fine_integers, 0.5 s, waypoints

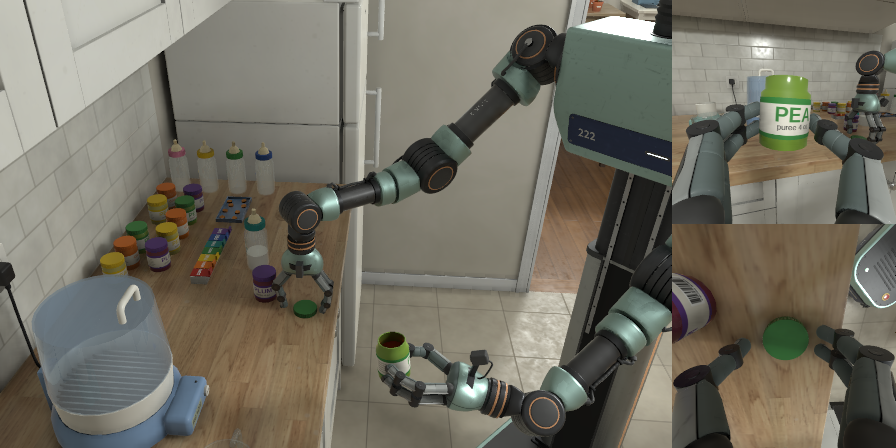R 581 -412 933, 0 1 -100, -70 71 1, 72, tips 0 -46 145, 12 43 147, -12 42 147. L 660 -50 1068, 55 -81 21, -82 -57 -5, 47, tips 0 33 145, 12 -31 147, -12 -31 146. Camera 1188 428 1753, -55 -66 -51, -77 64 0
58134,-41150,93283,-11907,29047,116,7215,0,-4632,14534,1151,4348,14679,-1151,4239,14672,65957,-4963,106776,14227,-8056,18084,4690,0,3292,14514,1151,-3087,14665,-1151,-3128,14645

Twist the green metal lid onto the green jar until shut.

58118,-41173,92514,-11892,29031,85,5669,0,-3858,14533,1151,3547,14670,-1151,3337,14672,65915,-4942,106835,14218,-8059,18089,3243,0,905,13823,1152,-1025,14161,-1152,-1171,14152
